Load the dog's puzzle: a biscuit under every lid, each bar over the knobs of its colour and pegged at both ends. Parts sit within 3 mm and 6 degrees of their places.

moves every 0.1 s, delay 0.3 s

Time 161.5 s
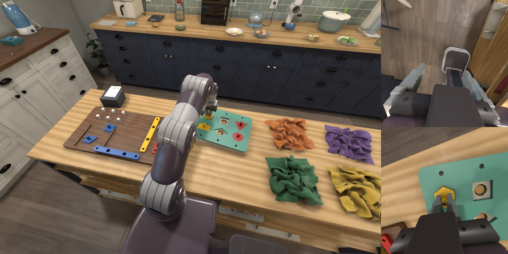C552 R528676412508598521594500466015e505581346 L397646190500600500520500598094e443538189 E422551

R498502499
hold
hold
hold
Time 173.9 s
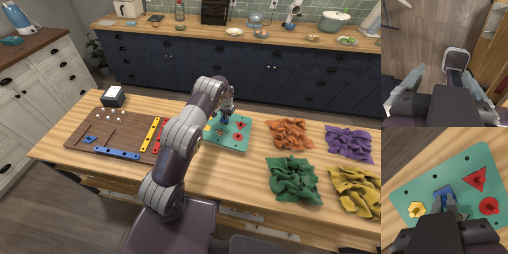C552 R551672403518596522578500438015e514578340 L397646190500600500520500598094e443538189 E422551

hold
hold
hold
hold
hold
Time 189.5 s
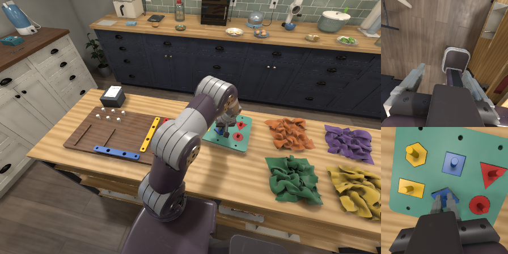C552 R543675382498596528600500505015e516570327 L397646191500600500520500598094e443538189 E422551

R499504499
R499504499
R499504499
R499503499
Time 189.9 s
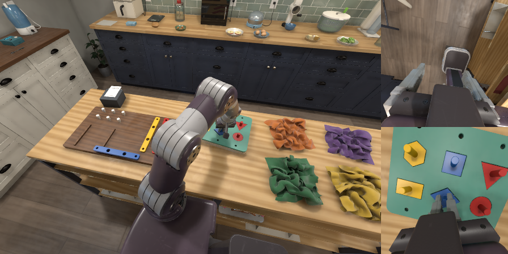C552 R543677382498596529600500506015e517571328 L397646191500600500520500598094e443538189 E422551

hold
hold
hold
R500499500
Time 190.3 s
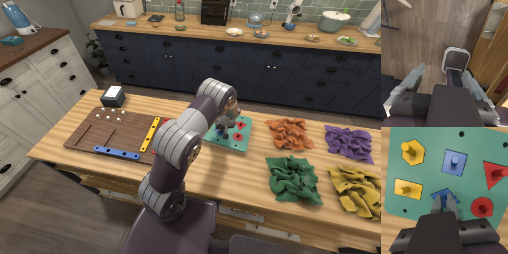C552 R543678383498596528600500505015e517572328 L397646191500600500520500598094e443538189 E422551

hold
hold
R499499499
R499499499500500500533
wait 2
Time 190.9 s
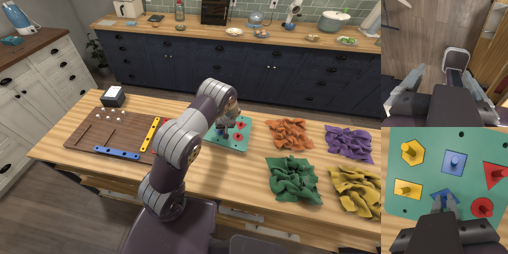C552 R544678383498596528600500505015e517572328 L397646191500600500520500598094e443538189 E422551

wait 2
R499495499
R499490498
R492480498
R481471497499501499500
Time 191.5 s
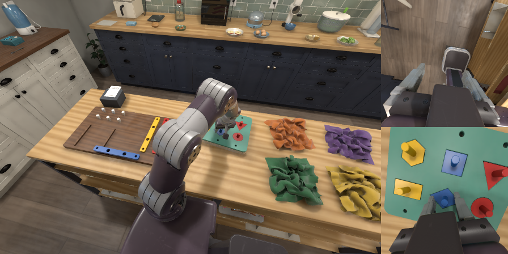C552 R543678383498596528600500505048e517571328 L397646191500600500520500598094e443538189 E422551

R467470497498503499500
R454478497497504500500
R445486497497504500500
R442491497497504500500
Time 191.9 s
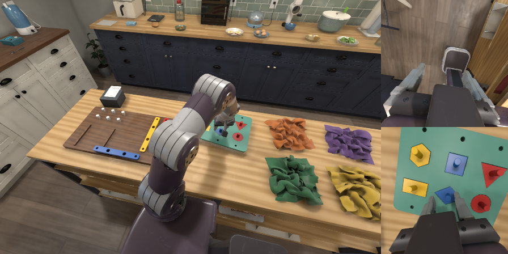C552 R538669382499596528600500504048e510563325 L396646190500600500520500598094e443538189 E422551

R442494496496504500500
R441496496496504501500
R442498496497504501500
R442499496497504501500
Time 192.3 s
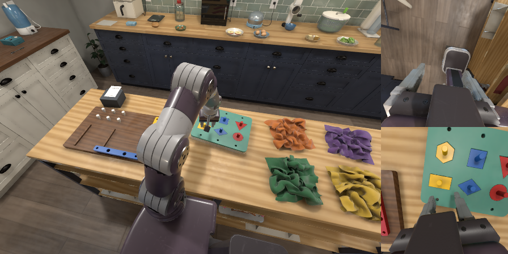C552 R517664381502597523600499498048e497556324 L397646191500600500520500598094e443538189 E422551

R442501495497504501500
R441501496497504501500
R441503496497504501500
R442505496496504501500
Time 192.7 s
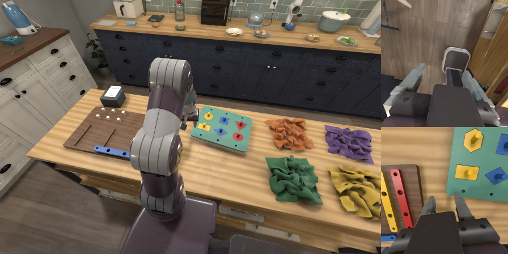C552 R493663379503598519600499492048e485554324 L397646191500600500520500598094e443538189 E422551

R448508495497504501500
R455510496498503501500
R469511497498502501500
R483511498
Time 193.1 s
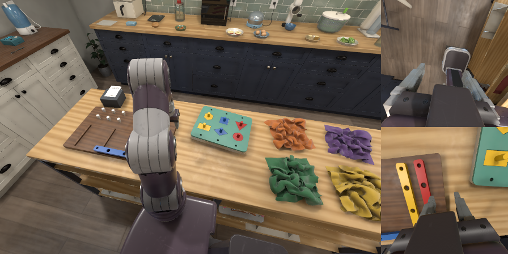C552 R470665378504599513599498486048e473556326 L397646191500600500520500598094e443538189 E422551

R493508499
hold
R500499499500500501500
R501499498
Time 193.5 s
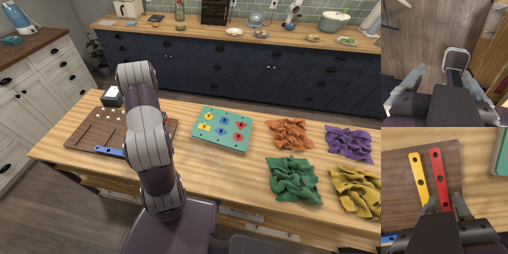C552 R459670377504599511599498483048e468559328 L397646191500600500520500598094e444538189 E422551

hold
hold
hold
hold
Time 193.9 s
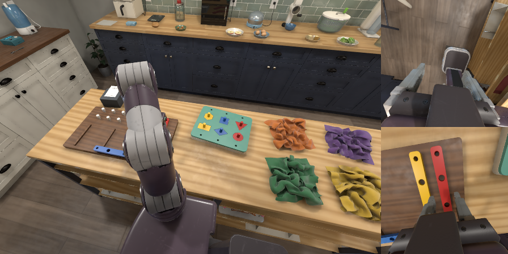C552 R458670377503599511599499483048e468559328 L397646191500600500520500598094e443538189 E422551

R501499499
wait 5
R500503500
R500508500
R500515500500501501500
R499520500
R499521500
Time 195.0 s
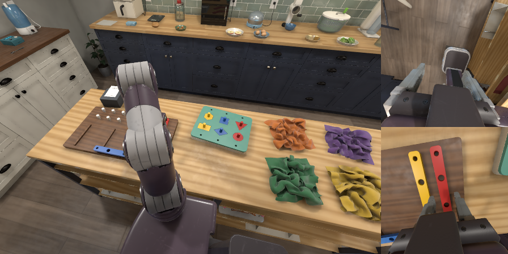C552 R459671377503599511599499483048e468560329 L397646191500600500520500598094e443538189 E422551

R500518500
R501513499
R500507499501500501500
R500503499
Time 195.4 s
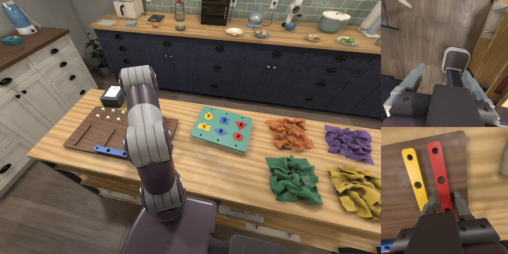C552 R458679377503599511598499482048e467566334 L397646191500600500520500598094e443538189 E422551

hold
hold
hold
R500498499500500500472
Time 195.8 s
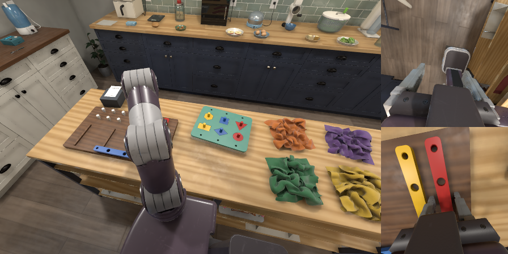C552 R458683377502599511598500482048e467567335 L397646191500600500520500598094e443538189 E422551

hold
hold
hold
hold
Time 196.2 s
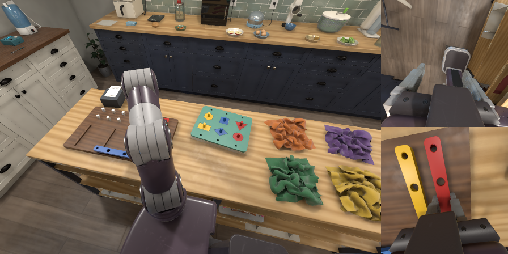C552 R458683377502599511598500482029e467567335 L397646191500600500520500598094e443538189 E422551

hold
R501493499
R502485499
R506473499
R513465500
R528464501500502500500
R541469501
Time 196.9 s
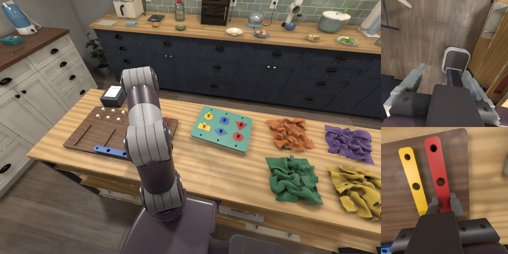C552 R459677377502599512598500482029e469563332 L397646190500600500520500598094e444538189 E422551

R550477501499503499500
R554484502500503499500
R556489502500503499500
R557493502500503499500
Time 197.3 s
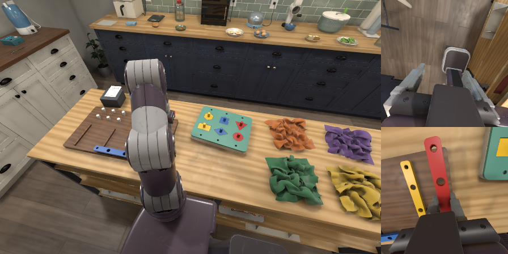C552 R474665378502599512598501480029e477555326 L397646191500600500520500598094e443538189 E422551

R557496502500503499500
R558498502500503499500
R557499501500503499500
R557499502500503499500
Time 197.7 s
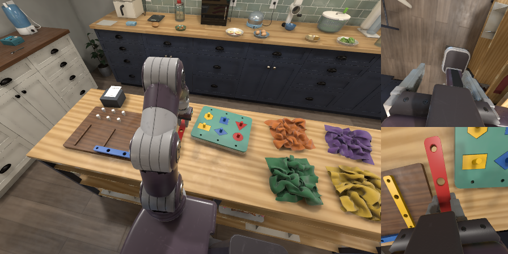C552 R497661380502599512597501476029e489555325 L397646191500600500520500598094e443538189 E422551

R557500502500503499500
R557500502500503499500
R557500501500503499500
R557500501500503499500
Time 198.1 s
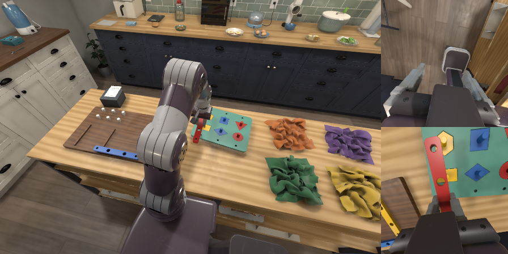C552 R520661381502599511596501472029e500558327 L397646191500600500520500598094e443538189 E422551

R557501501500503499500
R557502502500503499500
R557504502
R554507501501502499500
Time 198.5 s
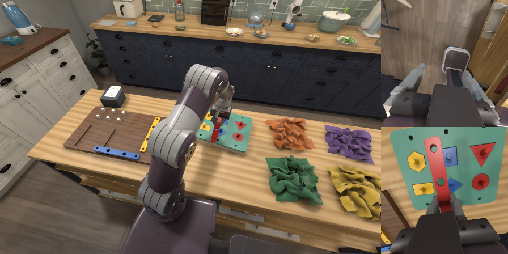C552 R543662382503599511595501469029e512563329 L397646191500600500520500598094e443538189 E422551

R546510501501503499500
R537512501
R524512500500502499500
R512510500
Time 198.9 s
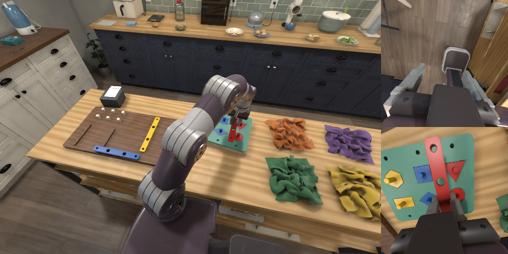C552 R564665383503599511594501466029e524574330 L396646190500600500520500598094e443538189 E422551

R503506499
hold
hold
hold
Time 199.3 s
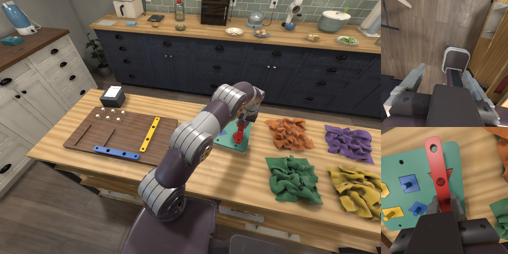C552 R571669383504599511593501464029e528580331 L396646190500600500520500598094e443538189 E422551

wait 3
R498498499
hold
hold
R499499500
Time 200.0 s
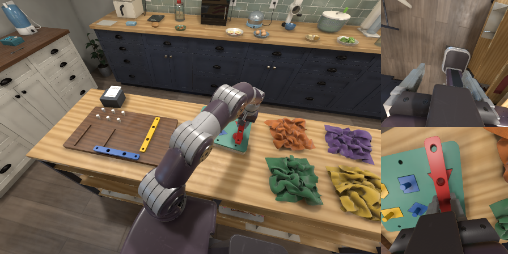C552 R571669383504599511593501464029e528580331 L396646190500600500520500598094e443538189 E422551

hold
hold
hold
hold
hold
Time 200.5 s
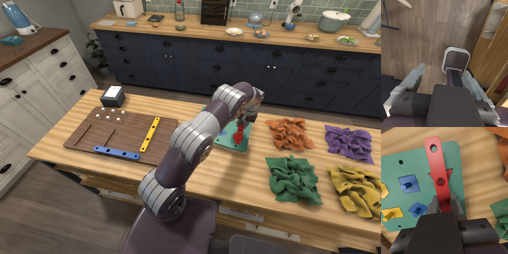C552 R571669384504599511593501464029e528580332 L396646190500600500520500598094e443538189 E422551

R499499499
R499501499501500500500
R498503499
R498503499
R498503499
R499503499
R499504499
R499504499
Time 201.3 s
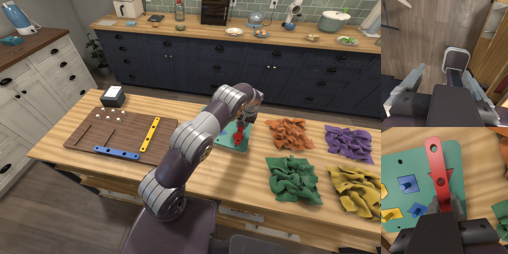C552 R571671384504599512593501464029e528580332 L396646190500600500520500598094e443538189 E422551

R499504499
R499504499
R499504499
R499504499
